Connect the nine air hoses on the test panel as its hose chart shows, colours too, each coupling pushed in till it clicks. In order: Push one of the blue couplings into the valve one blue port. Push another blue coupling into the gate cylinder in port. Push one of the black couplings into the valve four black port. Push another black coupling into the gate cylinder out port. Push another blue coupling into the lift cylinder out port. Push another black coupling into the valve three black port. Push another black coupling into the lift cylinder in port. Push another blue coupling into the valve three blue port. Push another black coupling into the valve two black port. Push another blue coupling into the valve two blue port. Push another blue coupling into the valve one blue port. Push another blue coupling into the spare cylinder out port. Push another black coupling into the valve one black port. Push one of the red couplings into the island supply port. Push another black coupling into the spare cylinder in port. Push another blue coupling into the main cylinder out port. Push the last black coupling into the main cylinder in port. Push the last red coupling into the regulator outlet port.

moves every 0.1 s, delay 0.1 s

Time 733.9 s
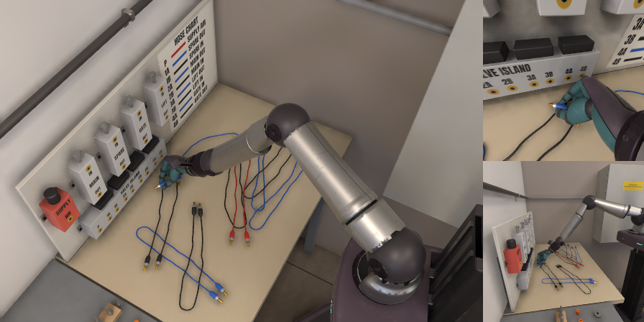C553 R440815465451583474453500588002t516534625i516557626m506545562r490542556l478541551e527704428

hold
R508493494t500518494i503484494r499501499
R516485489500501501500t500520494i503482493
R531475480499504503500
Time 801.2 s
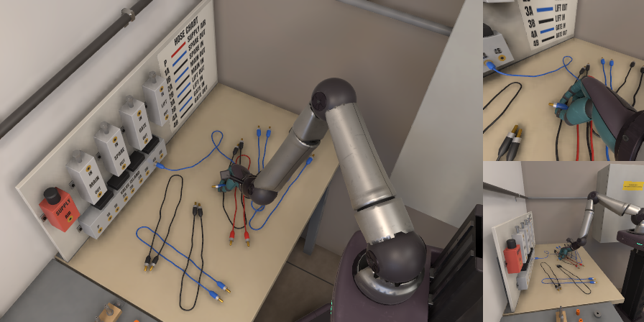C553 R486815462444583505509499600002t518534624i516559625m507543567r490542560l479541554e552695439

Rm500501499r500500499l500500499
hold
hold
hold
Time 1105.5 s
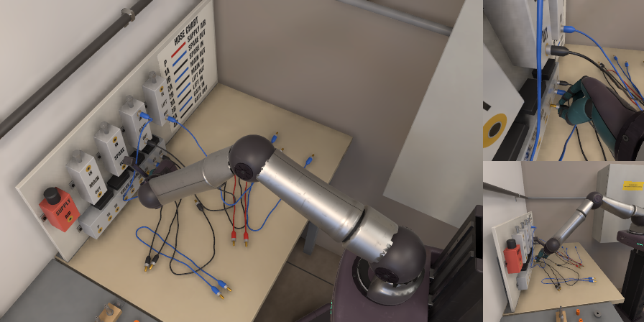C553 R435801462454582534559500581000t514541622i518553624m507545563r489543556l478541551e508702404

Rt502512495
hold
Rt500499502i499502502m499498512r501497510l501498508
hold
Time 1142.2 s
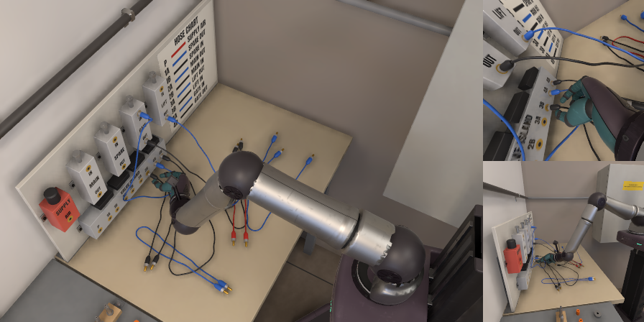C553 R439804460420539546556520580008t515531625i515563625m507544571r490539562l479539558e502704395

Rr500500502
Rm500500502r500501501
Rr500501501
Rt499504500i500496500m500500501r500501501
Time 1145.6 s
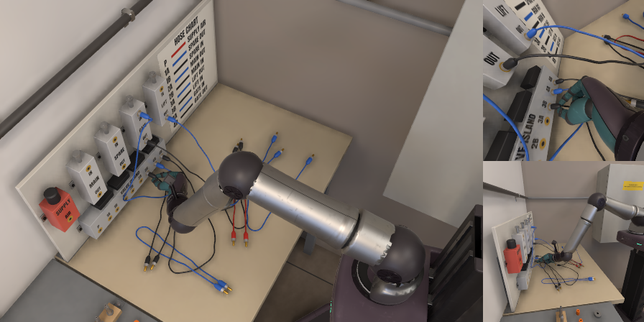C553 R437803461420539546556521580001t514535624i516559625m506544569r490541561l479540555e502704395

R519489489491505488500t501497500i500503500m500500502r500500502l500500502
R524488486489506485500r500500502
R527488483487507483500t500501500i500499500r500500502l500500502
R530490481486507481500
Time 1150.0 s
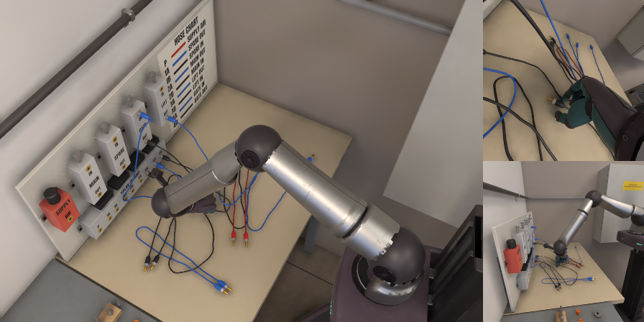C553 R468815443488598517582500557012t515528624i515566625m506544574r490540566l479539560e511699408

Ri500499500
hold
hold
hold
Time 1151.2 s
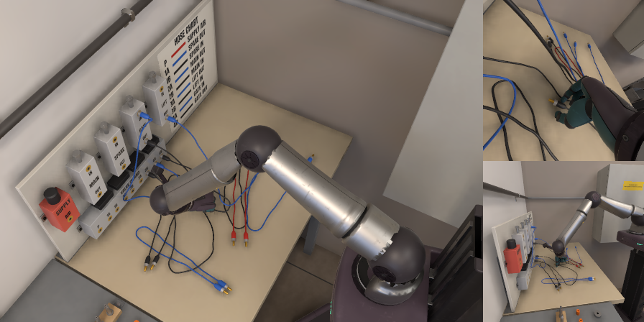C553 R468815445489598518585500553012t515528624i515565625m506544574r490540566l479539560e511701409

hold
R501501501
Rt501500500
hold
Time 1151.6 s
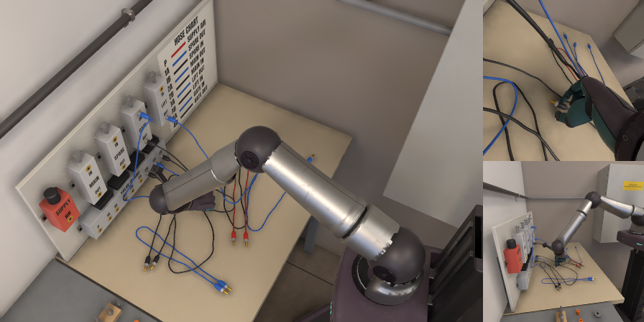C553 R468815446489598518585500553012t514528625i515565625m506544574r490540566l479539560e511701409

hold
hold
Rt502500500
hold
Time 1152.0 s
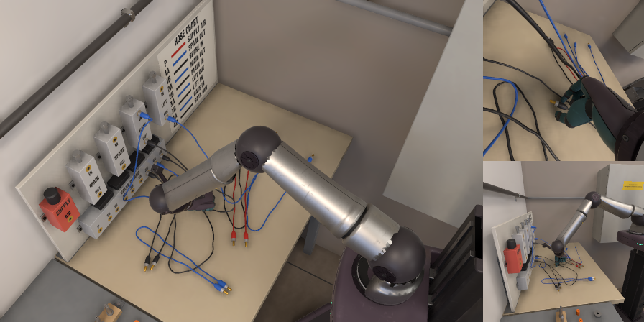C553 R468815446489598518585500553012t514528625i515565625m506544574r490540566l479539560e511701409

hold
hold
hold
hold
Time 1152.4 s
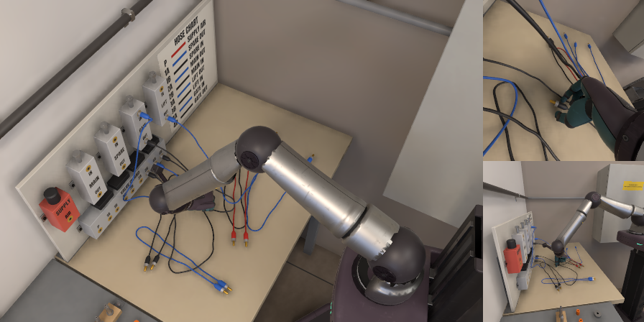C553 R468815446489598518585500553012t515528625i515565625m506544574r490540566l479539560e511701409

hold
Rt502500500
hold
hold
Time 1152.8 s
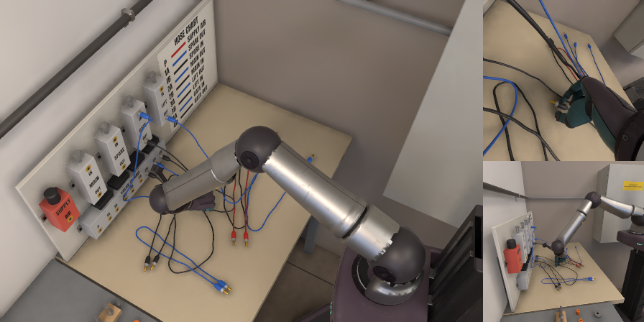C553 R468815446489598518585500553012t515528624i515565625m506544574r490540566l479539560e511701409

hold
Rt502499500
hold
hold
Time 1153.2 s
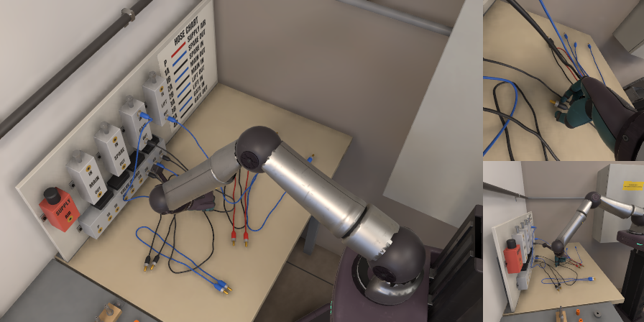C553 R468815446489598518585500553012t515528624i515565625m506544574r490540566l479539560e511701409

hold
hold
hold
hold
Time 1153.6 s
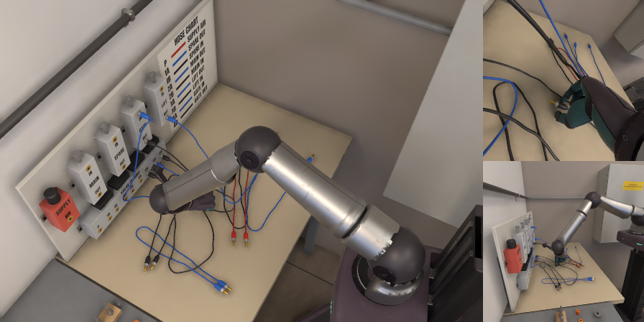C553 R468815446489598518585500553012t515528624i515565625m506544574r490540566l479539560e511701409

hold
hold
Rt501500500
hold
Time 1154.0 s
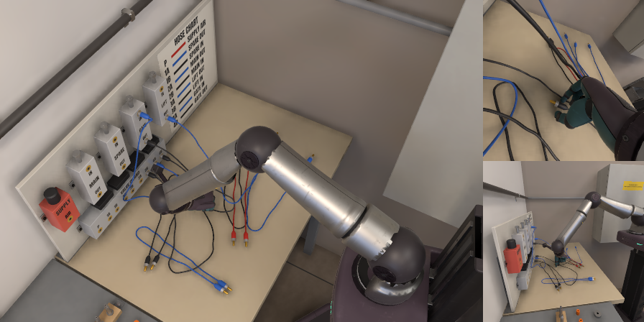C553 R468815446489598518585500553012t515528624i515565625m506544574r490540566l479539560e511701409

hold
hold
hold
hold
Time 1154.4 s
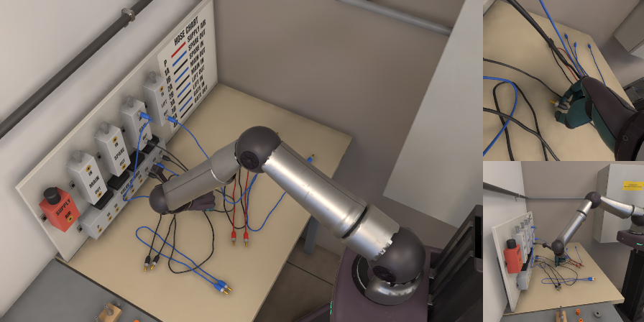C553 R468815446489598518585500553012t515528624i515565625m506544574r490540566l479539560e511701409

hold
Ri500499500
Rt500504500i501495500
R502501502
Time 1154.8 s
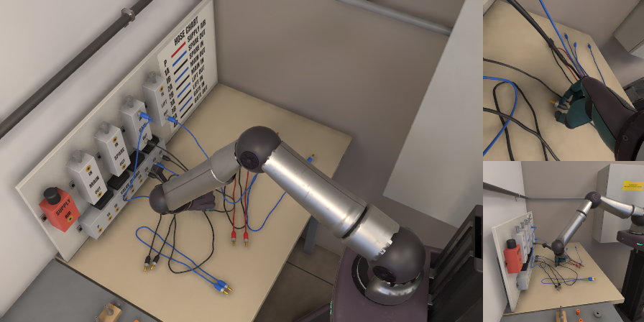C553 R468815446489598518585500553012t515528624i515565625m506544574r490540566l479539560e511701409

R503501502i501495500
R504501502t499505500i500495500e499500498
Rt500505500i500495500
R503501501501500501500t500505500i501495500
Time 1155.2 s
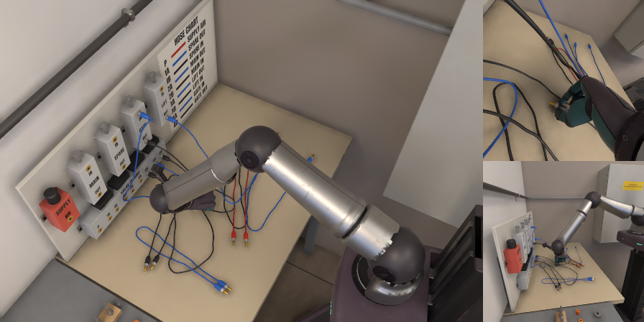C553 R468815446489598518585500553006t515531625i516558626m506544574r490540566l479539560e511701409

R503501499506500504500i500499500
R504501498512500507500t500509498i501492498l500500499
R504501497517500510500t501515495i502486495m500500497r500500497l500500497
R504502497519500511500t501520493i503481492l501500497
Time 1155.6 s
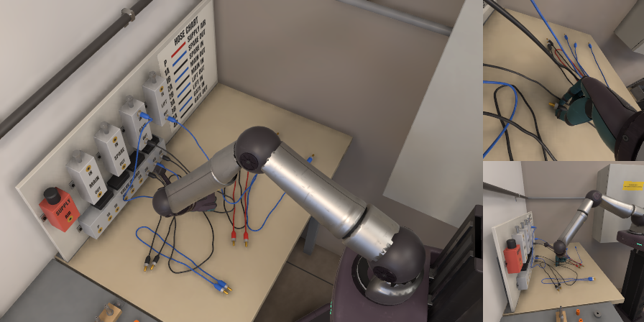C553 R468815446485596524585500553003t515532625i516556626m506544574r490540566l479539560e511699408

R504502497520500512500i503482493m500500497r500500497
R503502496521500513500m500500497r500500497l501501497
R503503496521500513500m500500497
R503503497521500513500m500500497r500500497l500500498
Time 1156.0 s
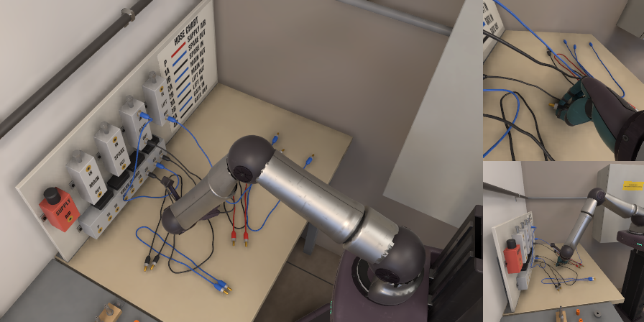C553 R469815446473586544585500553002t515533624i516556626m506544569r490540562l479539556e507698400

R503504497521500513500m500500497r500500497l500500498
R503502498521500512500
R503492498516500510500t502518494m500500497r500501498l500501498
R503478500511499507500
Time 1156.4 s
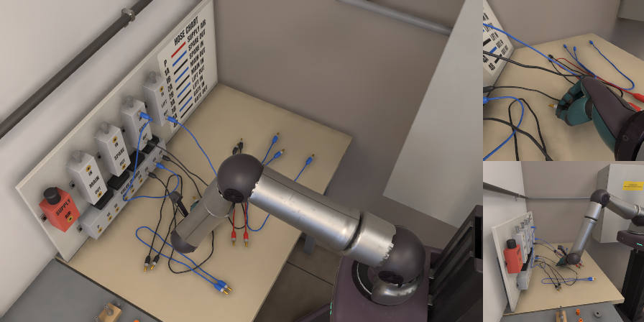C553 R469815446463570561585500552002t515533624i516556626m506544566r490540559l479540553e502701391

R503457502510496506500
R504440505511494507500m500501498r499501499l500501499
R505429508513491509500
R506426512514489510500t502516495i503485494r500501499l500501499e518452477
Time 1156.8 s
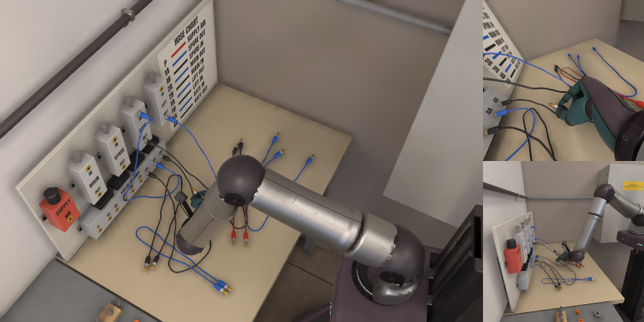C553 R469802446455560566583500556002t515533624i516556626m506545564r490541557l478541552e502695385

R506425517514488511500t501511497i502489496r500501499l500501499
R505426521513488510500t501513497i502488496
R504427527510488509500t501509498i501491497r500501499
R503428532508488507500t501510497i501490497
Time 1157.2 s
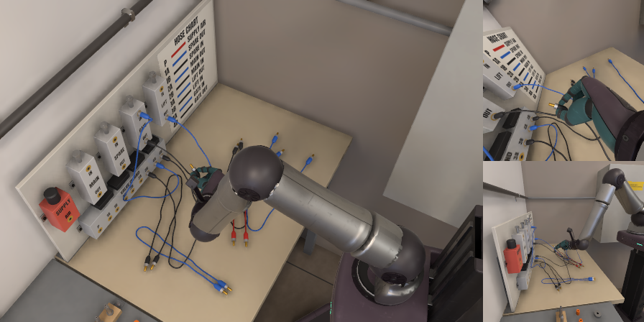C553 R470778452441545567575500566003t515533625i516556626m506545563r490542556l478542551e509680379

R501430537505488504500t501509497i502490497m500500501r500501500l500500501
R499431541502488502500
R496433545499488498500
R493437548496489495500t501510497i501490496
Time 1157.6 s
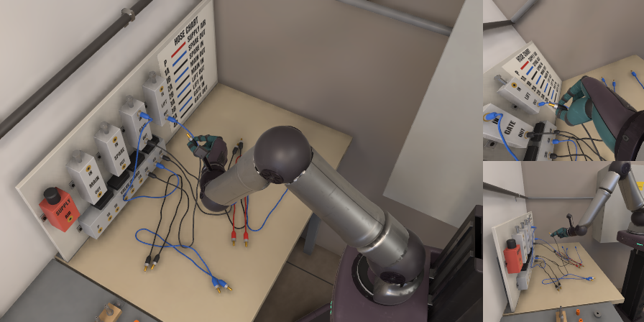C553 R469757463431539561566500575003t515533625i517556626m506545564r490543556l478542552e520666380

R490444549492489489500i501491497
R486453547489490485500t501511497i501490496
R484465540487492482500t501512497i502488496
R483476532486493480500t502515496i503486495m500500499l501500499
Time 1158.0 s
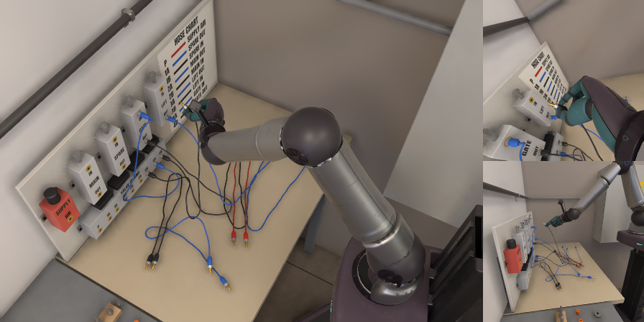C553 R466741477430552550558500581003t515533625i516556626m507545564r490543556l478542552e531658382

R482486525486494479500t501513496i502488495
R483493520486494478500t501509498i501491497
R484499517486495479500
R484503515486496480500t501510497i502490497
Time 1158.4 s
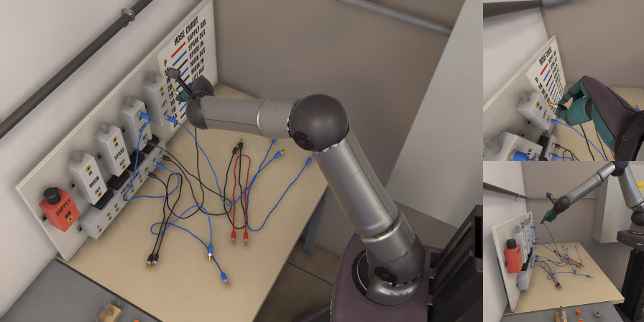C553 R460737485442572538553499585003t515533625i516556626m507545563r490543556l478542551e535658390

R483506513489497484500t501512497i502488496
R483509512492498488500t501509497i501490497
R488508508
R493504504m500499501l500499501
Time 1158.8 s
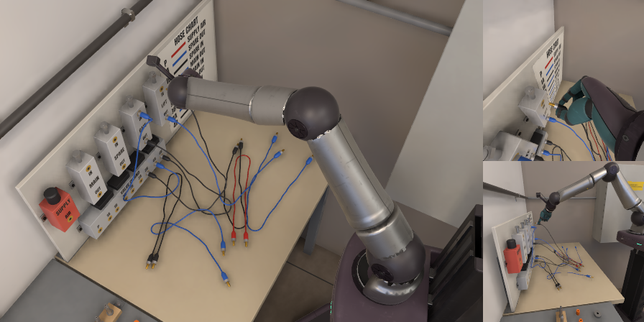C553 R455740489454584527551500586003t515533625i516557626m507545563r490543556l478542551e534663400

R498501501
Rr500500501
hold
hold
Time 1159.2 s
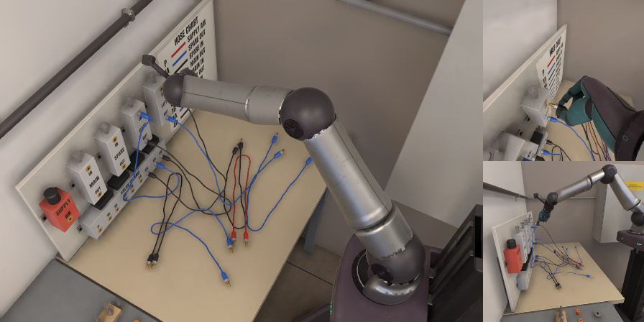C553 R454741490455585526551500586003t515533625i516556626m507544564r490543557l478541552e532666402

hold
hold
R499498501497501496500
R497498502495502491500
R495497503493503488500
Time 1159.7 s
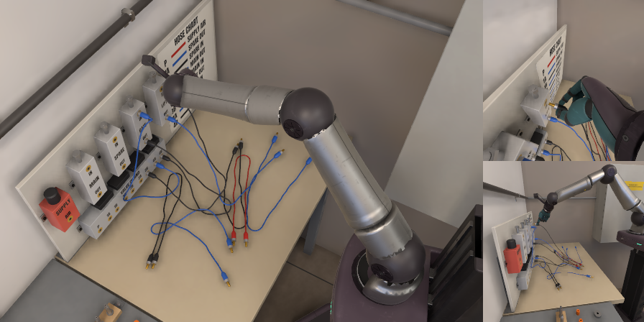C553 R454741490456586526551500586003t515533625i516556626m507544564r490543557l478541552e532666402

R495498503492503487500
R497498502494502490500
hold
hold
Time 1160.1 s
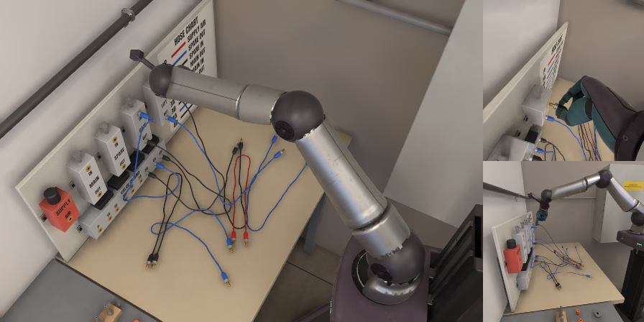C553 R453741491468592521553500585003t515533625i516556626m507544564r490543557l478541552e528672406

hold
hold
hold
hold
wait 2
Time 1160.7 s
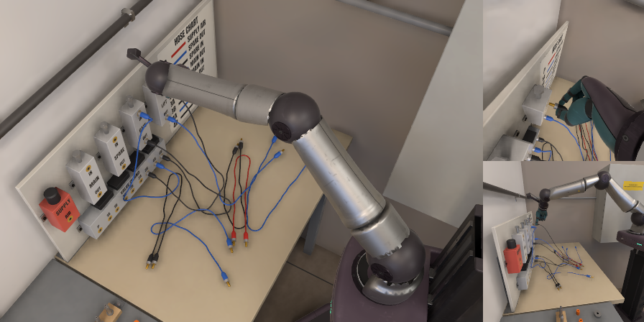C553 R453741491470593520553499585003t515533625i516556626m507544564r490543557l478541552e527674407

hold
R500499500
R499499501
hold
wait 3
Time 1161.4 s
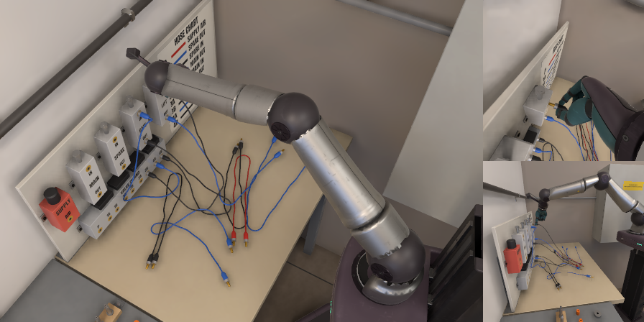C553 R452741491470593520553499585003t515533625i516556626m507544564r490543557l478541552e527674407

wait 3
R500500500
R499500500
hold
R499500500
hold
hold
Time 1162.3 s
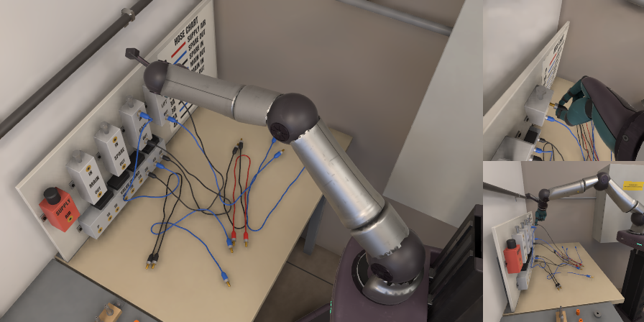C553 R451741491470593520553499585003t515533625i516556626m507544564r490543557l478541552e526675407

hold
R501498500
R500497500
hold
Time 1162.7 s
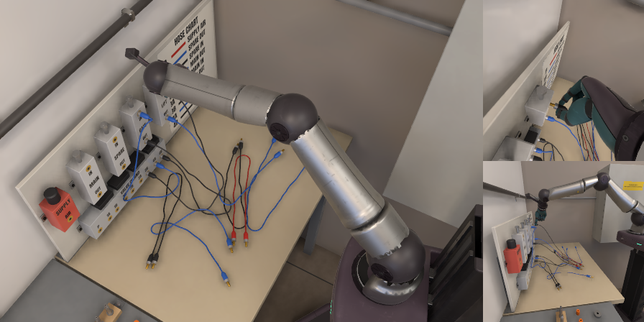C553 R451741491470593520553499585003t515533625i516556626m507544564r490543557l478541552e526675408

R501497499
hold
hold
hold
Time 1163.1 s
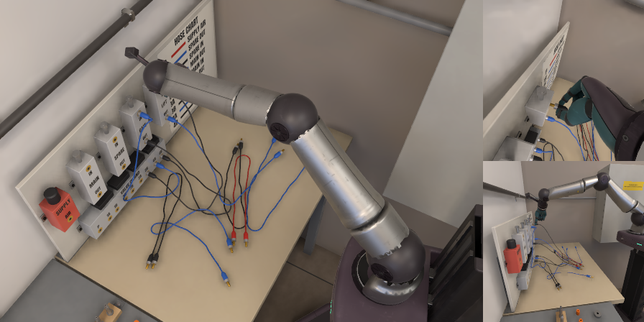C553 R451740491470593520553499585003t515533625i516556626m507544564r490543557l478541552e526675408

hold
R500498500t502510497i502489496
R499498500t502511497m500501499r499500499
R499499500500501500500l500501499
R498499500500502500500t502512497i502489496
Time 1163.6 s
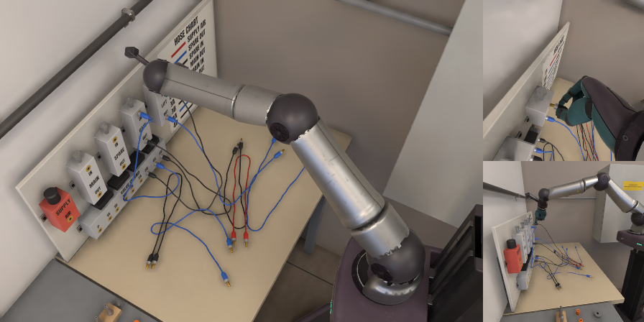C553 R451740491470593520553499584003t515533625i516556626m507545564r490543557l478541552e526675408

Rt502514496i502487495
R498499500500502500500t503516495i503485494
R499499499500502500500t503517495i503482493
R498499499500503501500t504519494i503481492
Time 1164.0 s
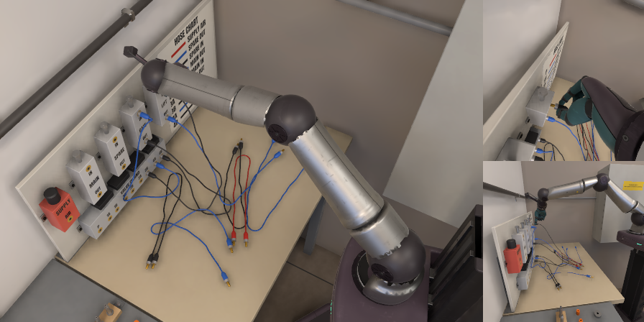C553 R451740492471594520555499583003t514533624i516556626m507545563r489543556l478542551e525676408

R498499499500503501500t504521493i504479491
R498500500500504500500
R497500500t505520493
R497500500500503500500
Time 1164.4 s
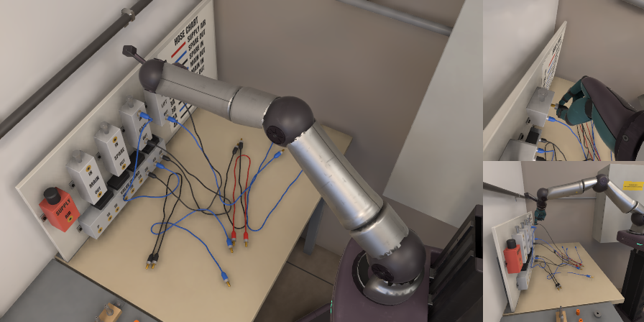C553 R451740492471594521558500582002t513534624i516556626m507545563r489543556l478542551e524678408

R496499500
hold
R496499501
hold
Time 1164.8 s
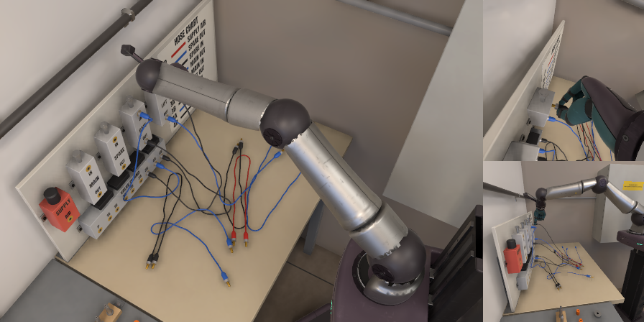C553 R450740492472594521560500580002t514534624i516556626m507545563r489543556l478542551e523680408

R498499500
hold
hold
hold
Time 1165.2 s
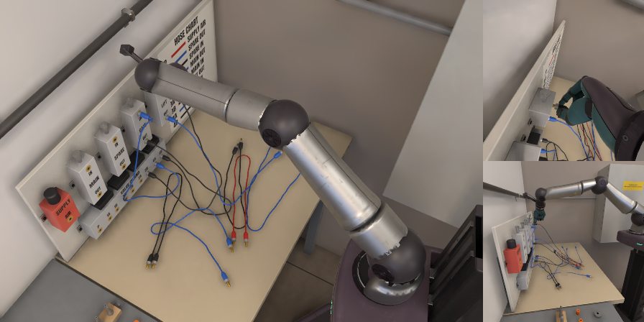C553 R450740492472594521560500580002t513534624i516556626m507545563r489543556l478542551e522680408

hold
hold
hold
hold
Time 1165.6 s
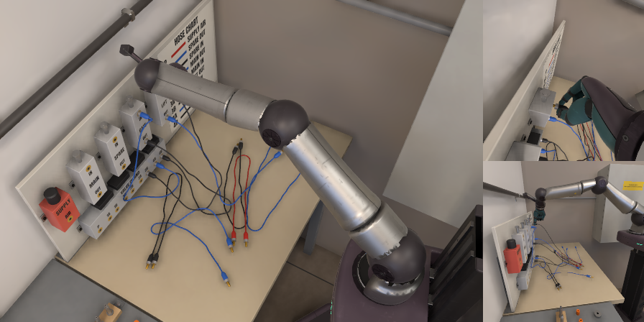C553 R450740492472594521560499580002t513534624i516556626m507545563r489543556l478542551e522680408

R500499499t504511497i502488496
R502499499502500502500t500501500i500499500
R505501497505501511500t500498500i500502500
R509503496509502521500t500496500i500503500
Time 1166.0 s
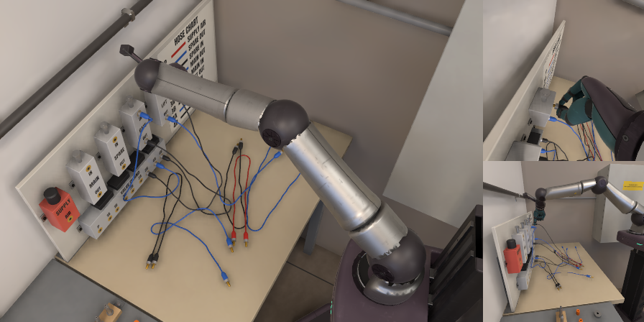C553 R449740492472594522560499580003t513534625i516557626m507545563r489543556l478542551e523680408

R513505493512502530500t501495500i499507499m500500502r500499502l500499501e524457475
R516506491514502534500t501495500m500498504r500498503l501498503e519460469
R516507490514502535500t501499500i499504500m500498507r501497505l501498506e508469463
R515508490513502534500t501502500i500501500m500500505r500499506l501500504e492481457
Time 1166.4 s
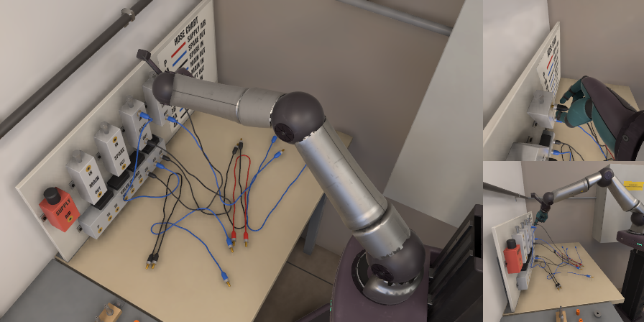C553 R451741491450580533561506579011t514528625i515563626m507545565r490542558l478541552e529669402

R512508492511502530500i500499500m500501504l500500502e481493456
R509506493508501525500m499501503r500501503l500500502e474503458
R506504495506501520500r500500502
R505502497506501518500m500500502r500500502e470516464
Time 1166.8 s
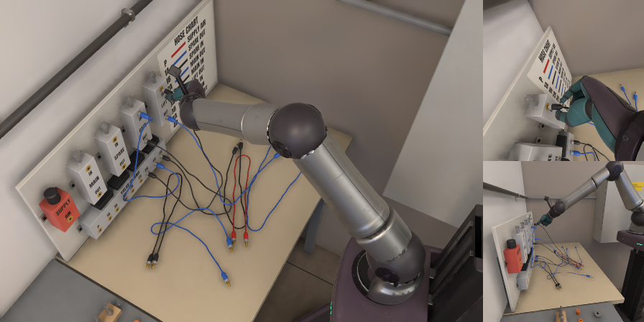C553 R454742490428555543559515580009t514530625i515564626m507544571r490541564l478540557e525664389

R504501497505501515500l501500501e474516471
Rm500500502
Rl500500501
Rm500499501l500499501
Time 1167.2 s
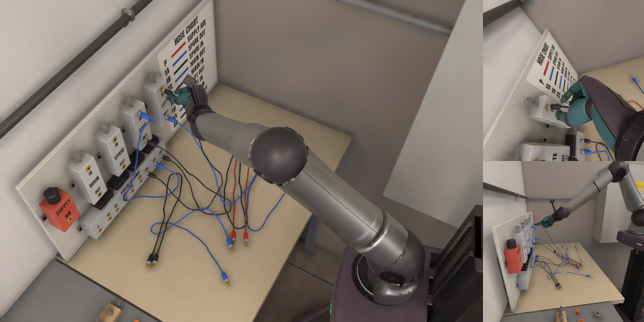C553 R454742489421540546556520580009t515530625i515564626m506544573r490541566l479540558e518668380

hold
hold
hold
Rt501506500i501494500
R501500500
